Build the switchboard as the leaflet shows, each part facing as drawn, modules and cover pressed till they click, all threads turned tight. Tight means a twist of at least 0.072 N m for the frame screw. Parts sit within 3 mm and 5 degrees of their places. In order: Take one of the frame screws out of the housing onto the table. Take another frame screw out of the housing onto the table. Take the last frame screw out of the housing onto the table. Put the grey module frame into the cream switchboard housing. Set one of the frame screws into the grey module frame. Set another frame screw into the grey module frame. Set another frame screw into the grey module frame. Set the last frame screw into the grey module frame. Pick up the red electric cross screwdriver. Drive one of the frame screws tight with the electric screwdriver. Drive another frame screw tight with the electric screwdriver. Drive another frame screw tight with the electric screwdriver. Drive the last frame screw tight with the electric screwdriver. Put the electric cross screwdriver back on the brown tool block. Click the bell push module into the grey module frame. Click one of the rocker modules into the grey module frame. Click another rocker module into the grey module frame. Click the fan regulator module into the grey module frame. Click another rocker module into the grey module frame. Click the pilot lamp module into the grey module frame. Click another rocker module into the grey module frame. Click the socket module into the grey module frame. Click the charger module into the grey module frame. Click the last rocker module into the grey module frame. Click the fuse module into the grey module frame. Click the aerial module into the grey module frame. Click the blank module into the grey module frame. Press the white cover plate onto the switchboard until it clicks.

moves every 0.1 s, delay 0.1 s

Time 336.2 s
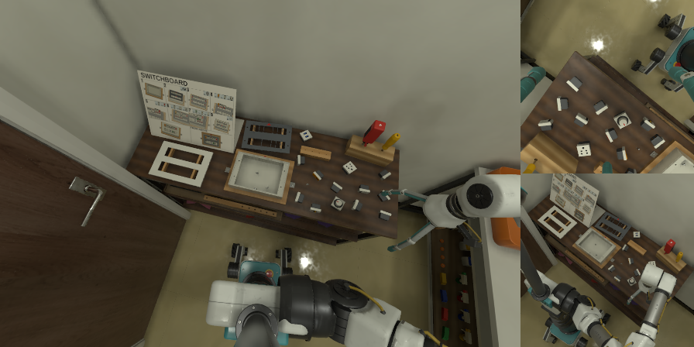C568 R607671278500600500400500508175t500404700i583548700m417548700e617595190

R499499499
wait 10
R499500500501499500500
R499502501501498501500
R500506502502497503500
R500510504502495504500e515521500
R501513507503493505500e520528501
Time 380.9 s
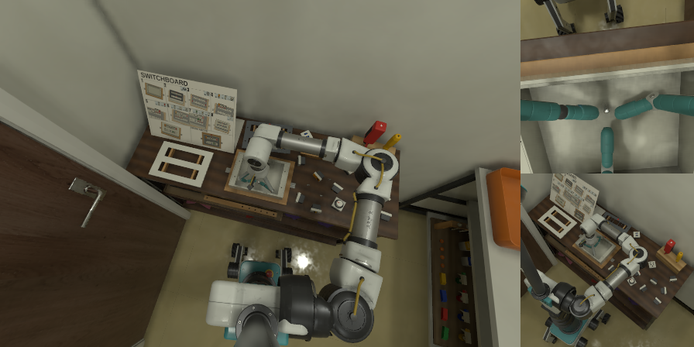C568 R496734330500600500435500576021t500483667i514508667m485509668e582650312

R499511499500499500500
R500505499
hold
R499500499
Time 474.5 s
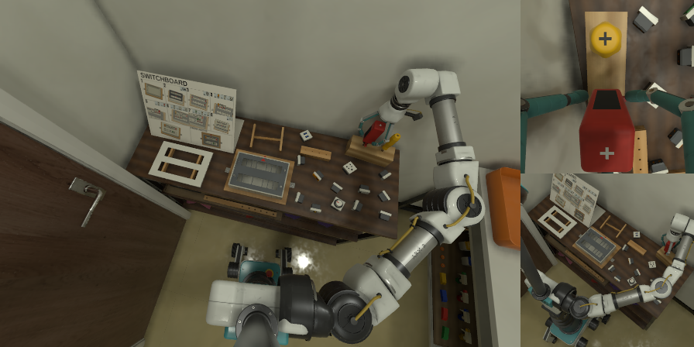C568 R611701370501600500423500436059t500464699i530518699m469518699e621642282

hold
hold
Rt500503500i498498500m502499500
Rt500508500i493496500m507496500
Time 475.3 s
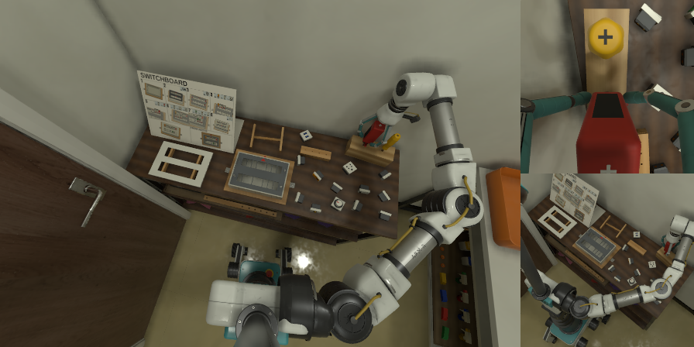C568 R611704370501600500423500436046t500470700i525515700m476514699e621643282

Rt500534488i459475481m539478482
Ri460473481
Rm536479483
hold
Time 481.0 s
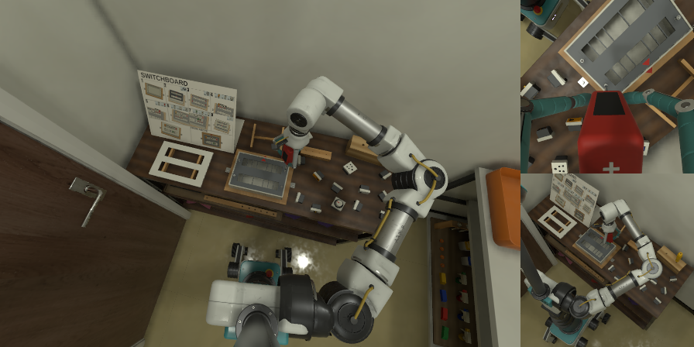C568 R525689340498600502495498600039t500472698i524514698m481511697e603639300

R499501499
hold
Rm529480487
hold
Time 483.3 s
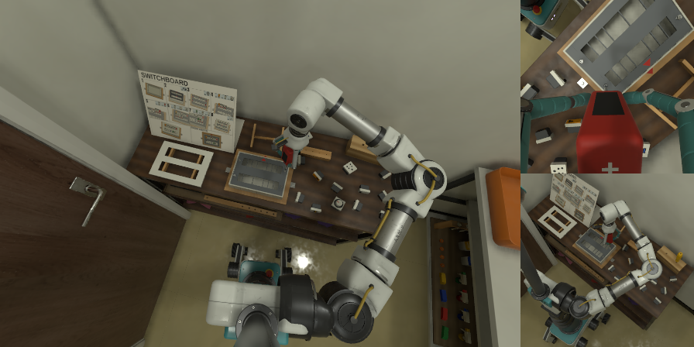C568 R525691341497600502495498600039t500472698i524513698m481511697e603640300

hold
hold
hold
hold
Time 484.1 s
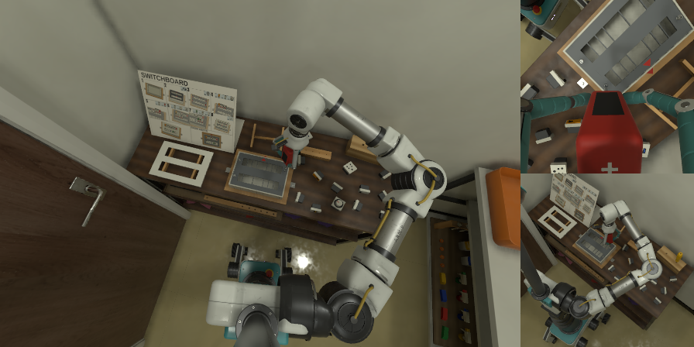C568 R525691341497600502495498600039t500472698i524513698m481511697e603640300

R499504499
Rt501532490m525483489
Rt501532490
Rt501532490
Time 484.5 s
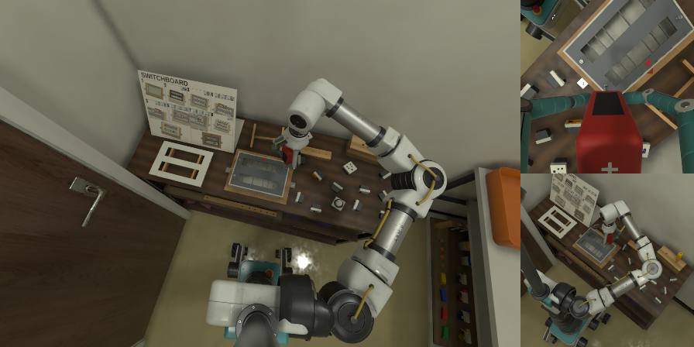C568 R525691341497600502495498600039t500472698i524513698m481511697e603640300

Rt501532490
Rt501532490i461467477
Rt501532490
Rt501532490i461468478
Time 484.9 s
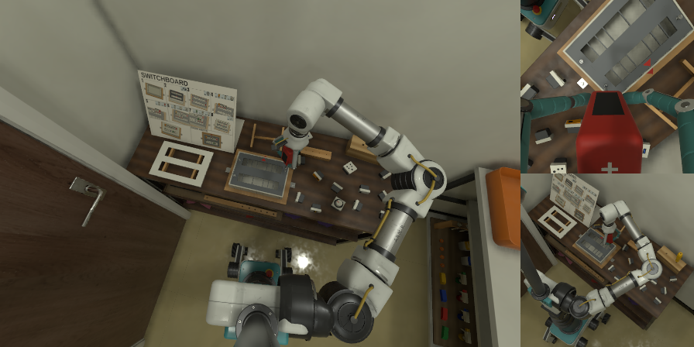C568 R525691341497600502495498600039t500472698i524513698m481511697e603640300

Rt501532490i462468479m525484490
R499503500t501532490
Rt501532490i462468478
Rt501532490m524484490
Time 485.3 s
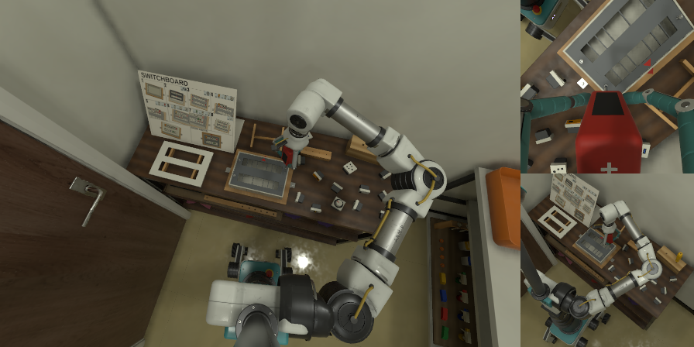C568 R525691341497600502495498600039t500472698i524513698m481511697e603641300

Rt501532490i462467478
Rt501532490
Rt501532490
Rt501532490
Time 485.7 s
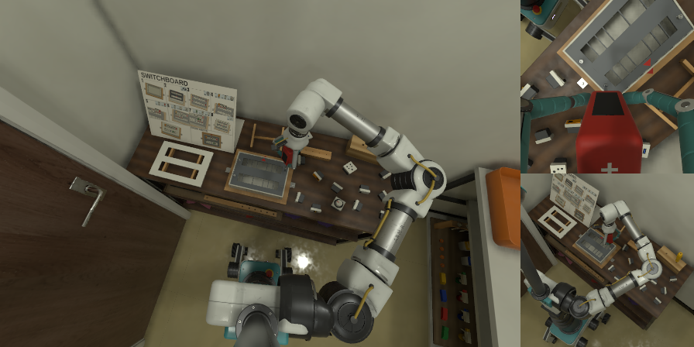C568 R525691341498600502495498600039t500472698i524513698m481511697e603641300

Rt501532490
Rt501532490
Rt501532490
Rt501532490m523484490
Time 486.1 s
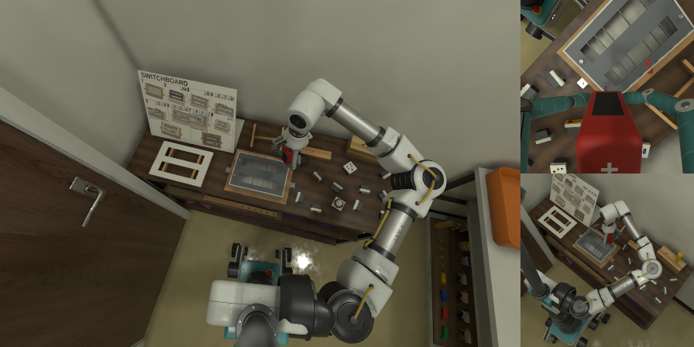C568 R525692341498600502495498600039t500472698i524513698m481511697e603641300

Rt501532490
Rt501532490
Rt501532490
Rt501532490
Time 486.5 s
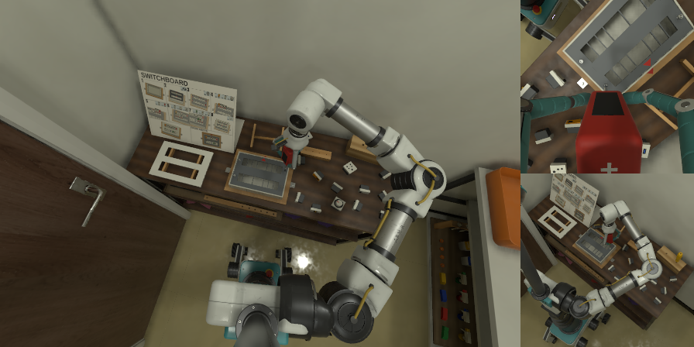C568 R525692341498600502495498600039t500472698i524513698m480510697e603641300

Rt501532490m523485491
Rt501532490
Rt501532490
R499502499t501532490
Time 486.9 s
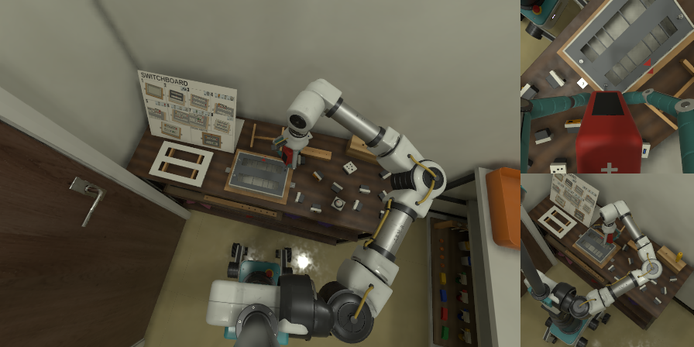C568 R525692341498600502495498600039t500472698i524513698m480511697e603641300

Rt501532490
Rt501532490
Rt501532490
Rt501532490
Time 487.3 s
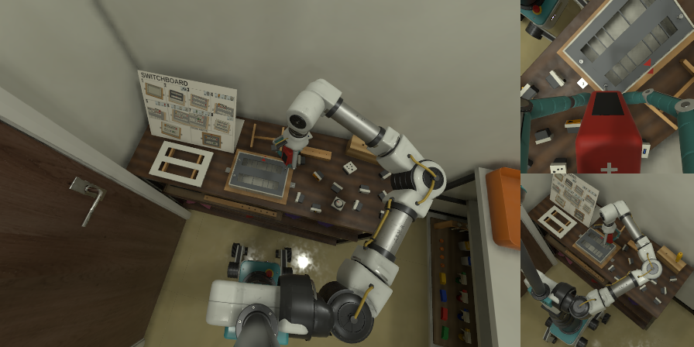C568 R525692341498600502495498600039t500472698i524513698m480511697e603641300

Rt501532490i463466478
Rt501532490m522485491
Rt501532490
Rt501532490i463467479
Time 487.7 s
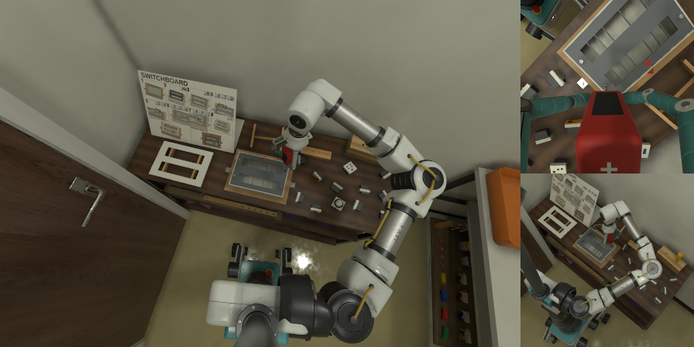C568 R525692341498600502495498600039t500471698i524513698m481510697e603641300

Rt501532490
R499501499t501532490i463467478
R499499499t501532490i463466478
R499498499t501532490
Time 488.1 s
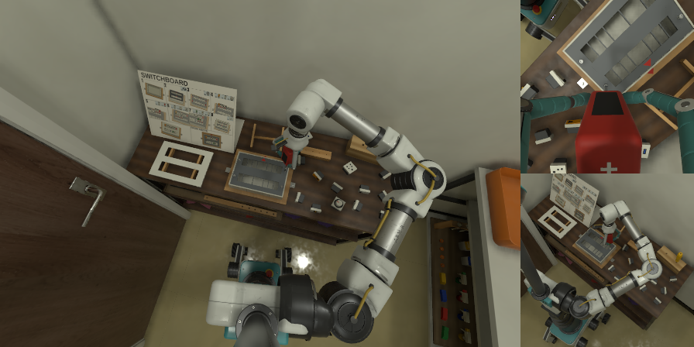C568 R525692340498600502495498600039t500471698i524513698m480510697e603641300

Rt501532490
Rt501532490
Rt501532490
Rt501532490
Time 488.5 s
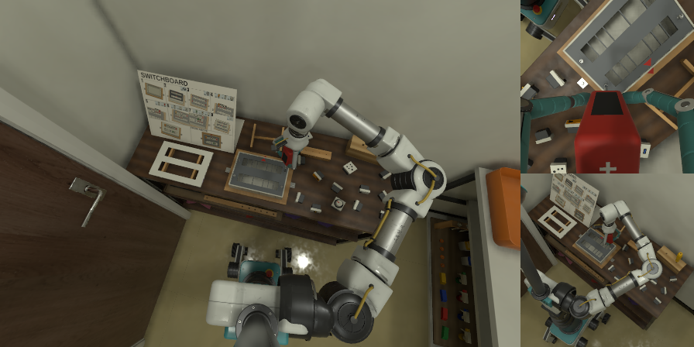C568 R525692340498600502495498600039t500471698i524513698m480510697e603640300

Rt501532490
Rt501532490
R499498499t501532490
Rt501532490
R499497499t501532490
Rt501532490
Rt501532490i462466478
Rt501532490
Rt501532490
Rt501533490i463466478
Rt501533490
R499499499t501533490m521486492
R498500499500507500500t501533489
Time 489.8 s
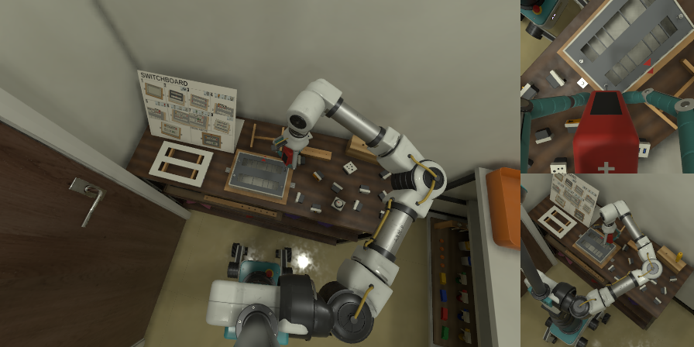C568 R525691340498600502495498600040t500471698i524512698m480510697e603640300

R498500499500521500500t501533489
R498500499500535500500t501533489e501496499
R498499499500543500500t501533489
R499499499499546500500t501533489
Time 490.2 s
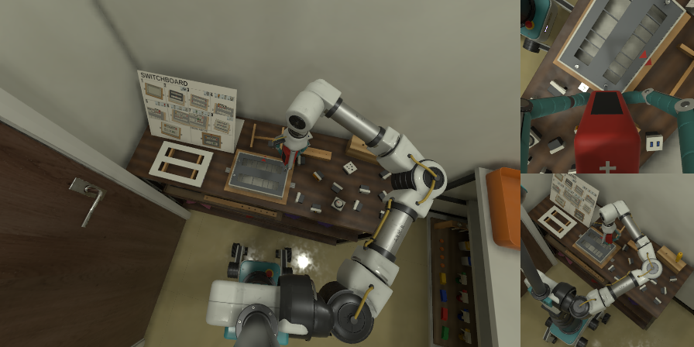C568 R525691340498600502520498598040t500471698i524512698m480510697e603640300

R499499500499546500500t501533489
R499499500500540500500t501533490i462466478
R499499500500525500500t501533490
Rt501533490
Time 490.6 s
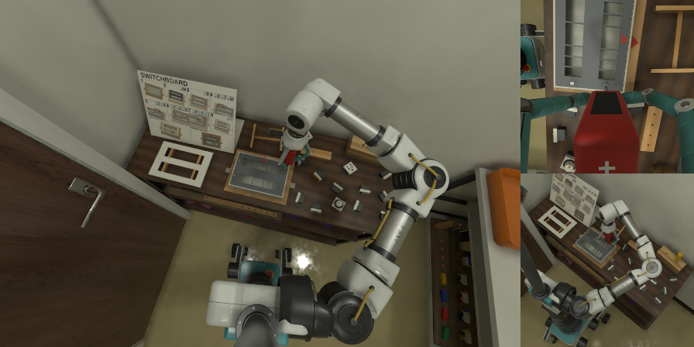C568 R525691340499600502565499576040t500471698i524512698m480510697e602638300

R499499499500503500500t501533489
Rt501533489
Rt501533489i463466478
R499499499501502500500t501533489
R499499499501519500500t501533489
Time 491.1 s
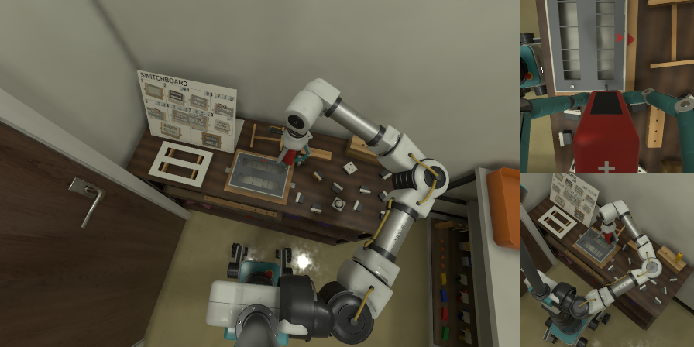C568 R525691340499600501569500572040t500471698i524512698m480510697e602638300

R499499499501538500500t501533489
R499499499500554500500t501533490e501494498
R498499499500558500500t501533490
R499499499500544500500t501533489i462466478
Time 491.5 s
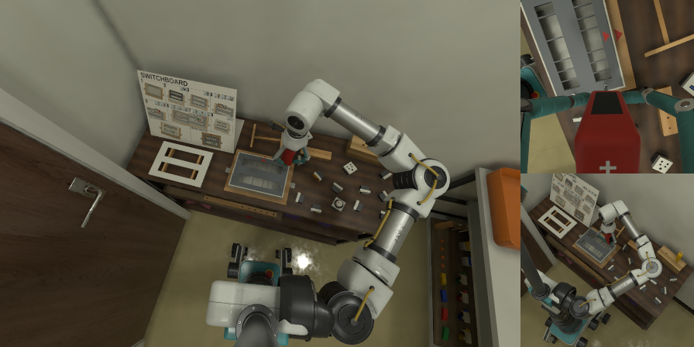C568 R525691340500600502590499544040t500471698i524512698m480510697e602637299

Rt501533489
R499499499t501533489i463466478
Rt501533489
Rt501533489
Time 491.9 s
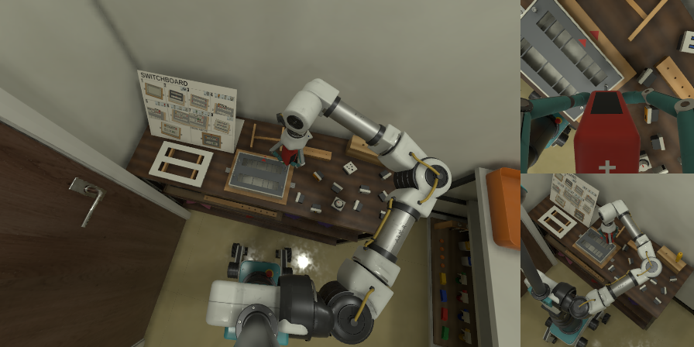C568 R525691340500600502600500508040t500471698i524512698m480510697e602636299

Rt501533489m521485492
R499499499501510500500t501533489
R499499498501529500500t501533489
R499499498500547500500t501533489
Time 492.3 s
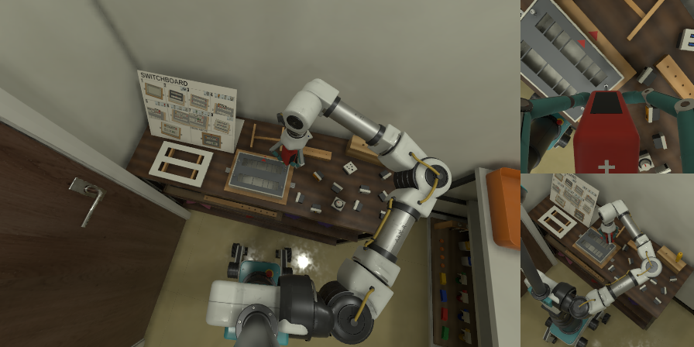C568 R525691340500600502600500502040t500471698i524512698m480510697e602636299

R499499498500558500500t501533489
R499499499500552500500t501533489i462466477e500495499
R499498499500534499500t501533489i462466478
Rt501533489
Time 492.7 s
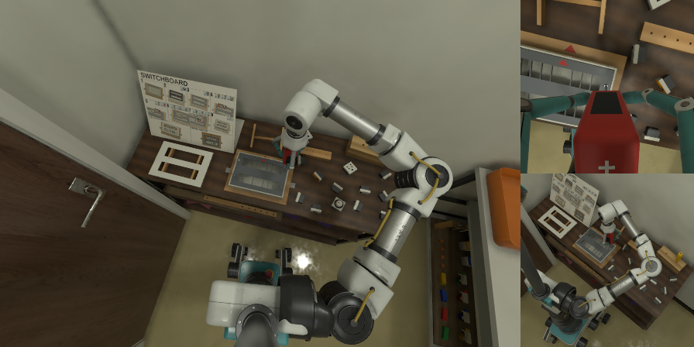C568 R525692339501600501583500445040t500471698i524512698m480510697e602635299

Rt501533489
R499498499501501500500t501533489
Rt501533489
Rt501533489
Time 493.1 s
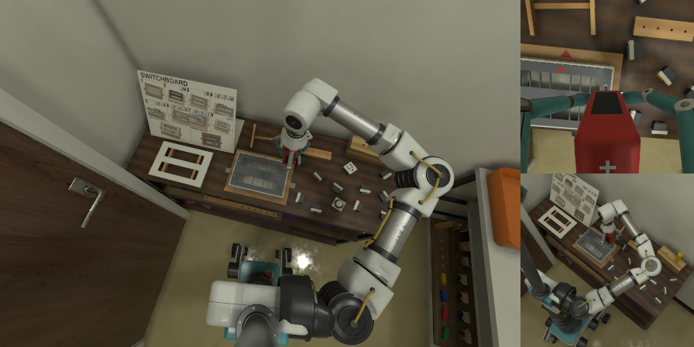C568 R525691339501600501579500439040t500471698i524512698m480510697e602634299

R499498499500502499500t501533489
R498498499500518499500t501533489
R498498499500538499500t501533489
R498499499501554500500t501533489
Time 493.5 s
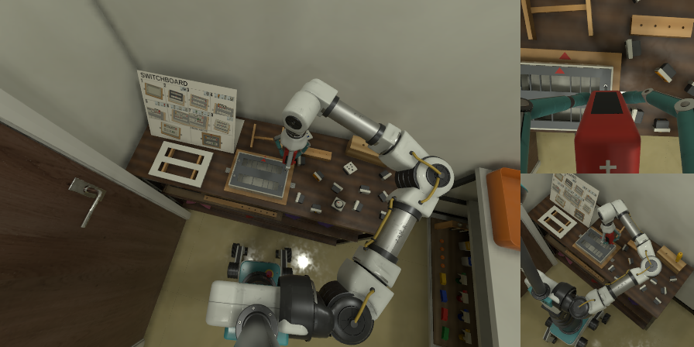C568 R525691339502600501572499431040t500471698i524512698m480510697e602633299

R498499499501559500500t501533489i463466478m520485492
R499498499500544500500t501533489i463467479
R499498499500525499500t501533489i463468479
Rt502533489
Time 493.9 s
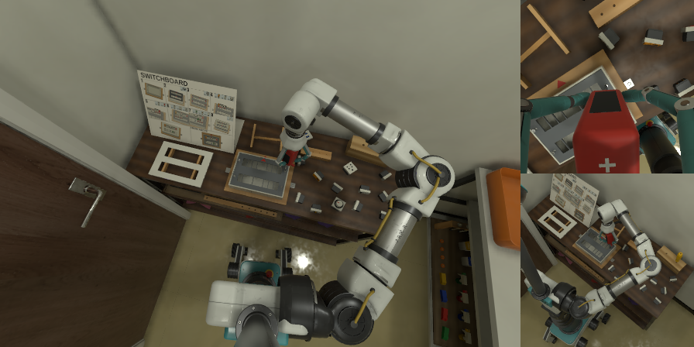C568 R525691339502600500522500402040t500471698i526511698m482511697e602632299

Rt502533489m518483492
Rt502533489
Rt502534489i461470479
R499496499t502534489m517482492
R499491499t502534489
R497487499500495500500t502534489i460470479e499494499
